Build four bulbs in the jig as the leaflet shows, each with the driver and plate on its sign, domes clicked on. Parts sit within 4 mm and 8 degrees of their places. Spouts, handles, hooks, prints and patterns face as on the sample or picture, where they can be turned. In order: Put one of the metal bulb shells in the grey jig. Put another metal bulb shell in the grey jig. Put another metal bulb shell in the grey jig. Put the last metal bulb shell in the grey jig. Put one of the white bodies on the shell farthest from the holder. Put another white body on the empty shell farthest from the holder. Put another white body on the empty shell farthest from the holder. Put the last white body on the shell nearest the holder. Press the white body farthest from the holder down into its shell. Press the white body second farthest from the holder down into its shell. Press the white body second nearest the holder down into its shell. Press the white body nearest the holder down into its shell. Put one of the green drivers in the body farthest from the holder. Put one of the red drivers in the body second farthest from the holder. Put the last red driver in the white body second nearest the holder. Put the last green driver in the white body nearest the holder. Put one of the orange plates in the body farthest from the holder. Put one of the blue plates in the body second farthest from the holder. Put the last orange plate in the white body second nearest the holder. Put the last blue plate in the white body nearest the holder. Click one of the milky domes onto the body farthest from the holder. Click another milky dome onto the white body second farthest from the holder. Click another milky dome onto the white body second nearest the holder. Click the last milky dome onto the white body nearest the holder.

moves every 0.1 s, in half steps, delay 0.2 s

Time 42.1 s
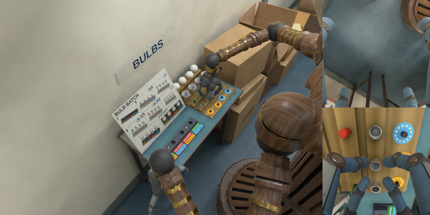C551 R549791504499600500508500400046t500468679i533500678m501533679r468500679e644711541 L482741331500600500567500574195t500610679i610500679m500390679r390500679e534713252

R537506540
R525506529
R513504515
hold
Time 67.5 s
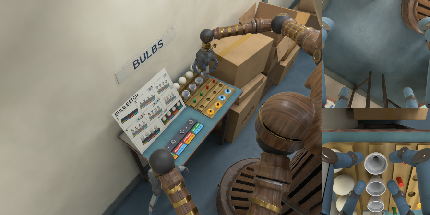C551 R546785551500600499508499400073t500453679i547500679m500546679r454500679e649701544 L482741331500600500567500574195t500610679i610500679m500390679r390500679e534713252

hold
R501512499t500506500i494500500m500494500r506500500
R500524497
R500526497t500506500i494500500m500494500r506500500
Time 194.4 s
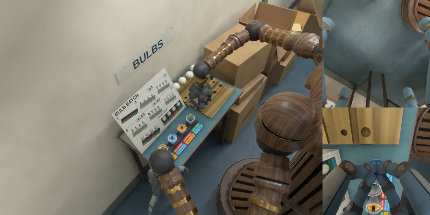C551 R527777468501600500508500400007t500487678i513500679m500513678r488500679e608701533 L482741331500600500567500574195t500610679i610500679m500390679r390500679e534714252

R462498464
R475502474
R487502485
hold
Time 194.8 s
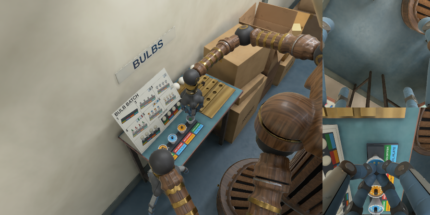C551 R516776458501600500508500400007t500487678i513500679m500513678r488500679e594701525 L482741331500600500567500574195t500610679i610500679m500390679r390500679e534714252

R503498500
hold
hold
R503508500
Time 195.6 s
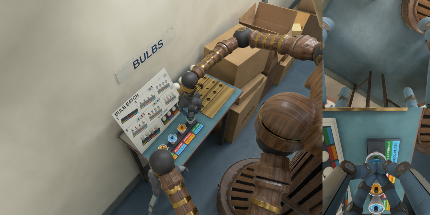C551 R513778455500600500508500400007t500487678i513500679m500513678r488500679e592703523 L482741331500600500567500574195t500610679i610500679m500390679r390500679e534714252

R503520500
R503520500
R503524500
R503526500
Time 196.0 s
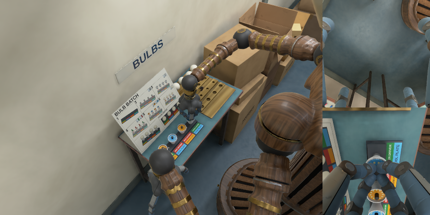C551 R513784455500600500508500400007t500487678i513500679m500513678r488500679e592704522 L482741331500600500567500574195t500610679i610500679m500390679r390500679e534714252

R504532501
R504538501
R504542501
R504544501
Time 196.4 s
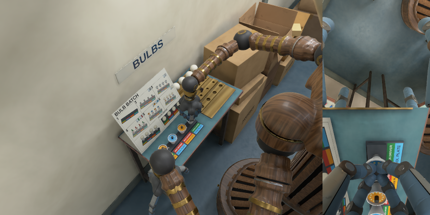C551 R513786455499600500508500400006t500487678i513500678m501513678r488500678e593706522 L483741331500600500567500574195t500610679i610500679m500390679r390500679e534714252

hold
R504534501
R500500503500500500500 L500500503
hold
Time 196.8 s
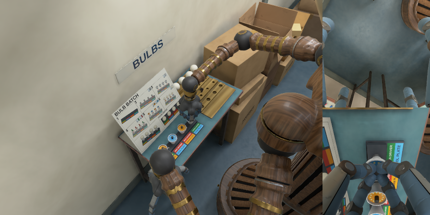C551 R513786455499600500508500400006t500487678i513500678m501512678r488500678e593706522 L482741331500600500567500574195t500610679i610500679m500390679r390500679e534714253

L503496500
R504502498
hold
hold
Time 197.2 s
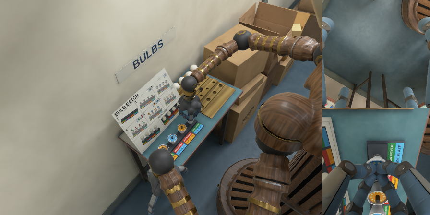C551 R512785455500600500508500400006t500487678i513500678m501513678r488500679e593706522 L482741332500600500567500574195t500610679i610500679m500390679r390500679e534714252

R506504500
R507504498
R507504498
hold
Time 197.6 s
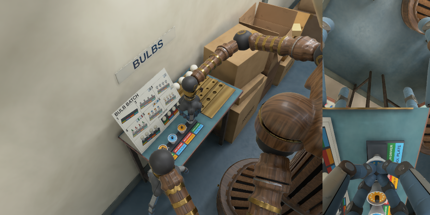C551 R512785455499600500508500400006t500487678i513500678m501513678r488500679e593706522 L482741331500600500567500574195t500610679i610500679m500390679r390500679e534714252

hold
hold
hold
hold
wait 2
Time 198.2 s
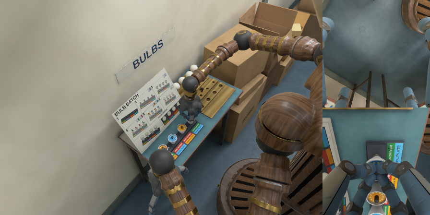C551 R513785455499600500508500400006t500487678i513499679m501513678r488500679e593706522 L482741331500600500567500574195t500610679i610500679m500390679r390500679e534714252

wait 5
Rt500509495i484501491m499485491r517500490
R504500498t500504498i493500496m500494496r507500496
Rt500499500i501500500m500501500r499500500
Rm500501500
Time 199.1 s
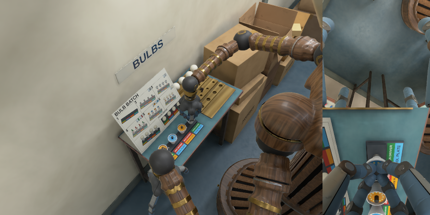C551 R513785455499600500508500400007t500487678i513499679m501513678r488500679e593706522 L482741331500600500567500574195t500610679i610500679m500390679r390500679e534714252

Rt500498500i502500500m500502500r498500500
Rt500498500i502500500m500502500r498500500
R503496500t500496500i505500500m500505500r495500500
R503490500t500493500i507500500m500506500r491500500
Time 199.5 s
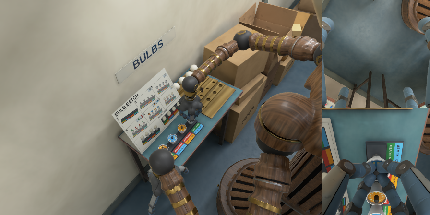C551 R513785455499600500508500400011t500484678i515499679m501515679r486500679e593706522 L482741331500600500567500574195t500610679i610500679m500390679r390500679e534714252

R503486500
R504484501t500498500i503501500r495500500
Rm499502500r499500500
R503496500
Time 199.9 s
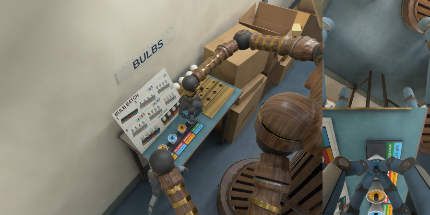C551 R513784455499600500508500400022t500478678i521499678m501520678r479500678e593705522 L482741331500600500567500574195t500610679i610500679m500390679r390500679e534714252

hold
hold
R505490510t500496500i504500500m500504500r497500500
R506482520t500490500i509500500m500509500r491500500
R512482536t500486500i514500500m500514500r486500500
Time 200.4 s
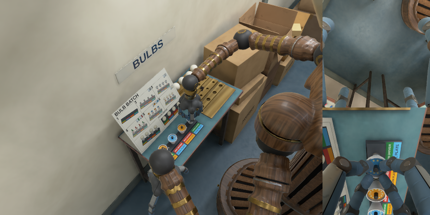C551 R513783455499600500508500400023t500479678i522500678m500522678r478500678e593705522 L482741331500600500567500574195t500610679i610500679m500390679r390500679e534714252

R517488555t500483501i517500501m500517501r482500501e529484525
R522490573500498500500t500483501i518500501m500518501r482500501e541480533
R524494586t500489500
R527496597
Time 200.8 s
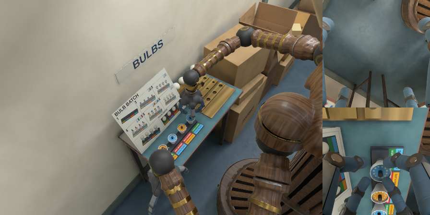C551 R515780463499600500508500400050t500464679i534500678m500534678r466500678e598702527 L482741331500600500567500574195t500610679i610500679m500390679r390500679e534714252

R526496604
R523498607e555486529
R522500605500498500500e550484525
R519498606e546488521
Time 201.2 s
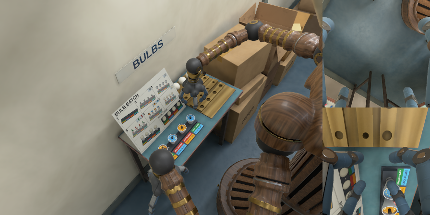C551 R520779484499600500509500400073t500454679i547500679m500547679r454500679e612700535 L482741331500600500567500574195t500610679i610500679m500390679r390500679e534714252

R518498607e542490517
R515498607503500500500e536488514
R513498606e530488512
R513500606501498501500e526488511
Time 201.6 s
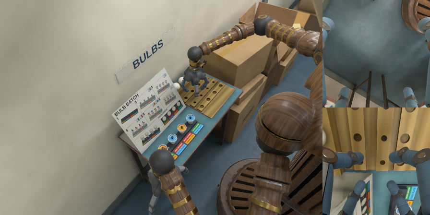C551 R524779508500600499510499400074t500454679i547500679m500547679r453500679e623697540 L482741331500600500567500574195t500610679i610500679m500390679r390500679e535714252

R512498607
R509498607
R509500607
R510500603
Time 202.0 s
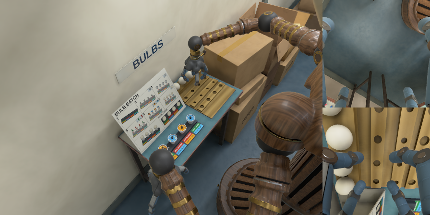C551 R526779531499600500511500401074t500454679i547500679m500547679r453500679e630695543 L482741331500600500567500574195t500610679i610500679m500390679r390500679e535714252

R509502599e493488502
R508502587e489490500
R507502572
R507506554
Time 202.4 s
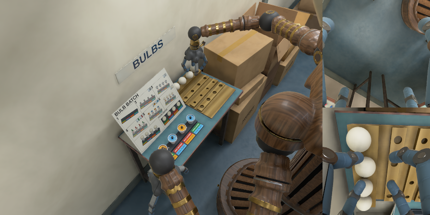C551 R528779555499600499511499401074t500454679i547500679m500547679r453500679e631693543 L482741331500600500567500574195t500610679i610500679m500390679r390500679e535714252

R504506537
R503504520
hold
hold
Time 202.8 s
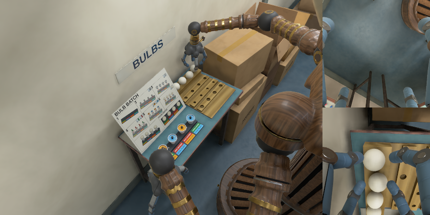C551 R528781567499600500511500401074t500454679i547500679m500547679r453500679e629694543 L482741331500600500567500574195t500610679i610500679m500390679r390500679e535714252

hold
R501518501t500504501i494500500m500494500r506500500
R500538503
R500542500t500505500i494500500m500494500r506500500
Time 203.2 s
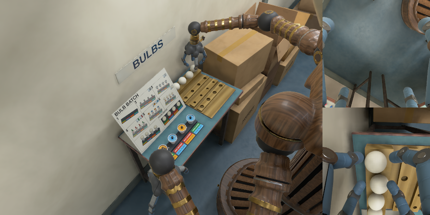C551 R528781568499600500511500401074t500454679i547500679m500547679r453500679e629694543 L482741331500600500567500574195t500610679i610500679m500390679r390500679e535714252

R501532499t500506500i494500500m500494500r506500500
R503520500t500506500i494500500m500494500r506500500
R503510500t500506500i494500500m500494500r506500500
R503504500t500506500i494500500m500494500r506500500
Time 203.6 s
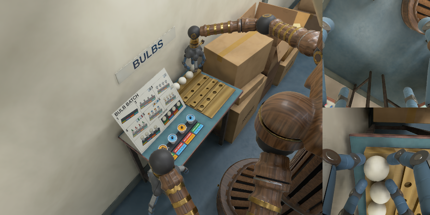C551 R528789569499600500511500401061t500459679i540500679m500540679r460500679e628698541 L482741331500600500567500574195t500610679i610500679m500390679r390500679e535714252

Rt500506500i494500500m500494500r506500500
Rt500504498i493500497m500493497r507500497
Rt500513493i480500490m500480490r520500490
Rt500522488i469500482m500469482r531500482
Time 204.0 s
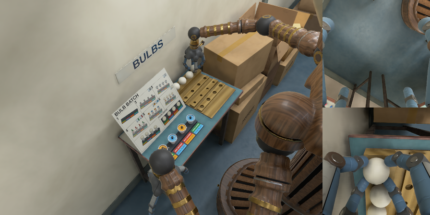C551 R528790569499600500511500401050t500466680i535500680m500535680r465500680e628699541 L482741331500600500567500574195t500610679i610500679m500390679r390500679e535714252

Rt500524487i465500480m500466480r535500480
Ri466500481
Rm500467481r534500481
R503496500e492492500
R503486500
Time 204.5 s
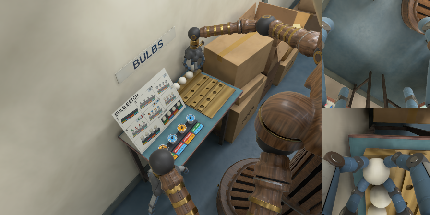C551 R528791569499600500511500401047t500467678i533500678m500533678r467500678e628699541 L482741331500600500567500574195t500610679i610500679m500390679r390500679e535714252

R503474497
R503458491
R502448486
R499448463
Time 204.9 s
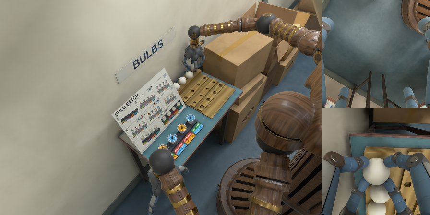C551 R528788568499600500511500401047t500467678i533500678m500533678r467500678e628697542 L482741331500600500567500574195t500610679i610500679m500390679r390500679e535714252

R495456438499500499500e499482504
R493468417e497484503
R491478401e494492500
R491488393e487504496
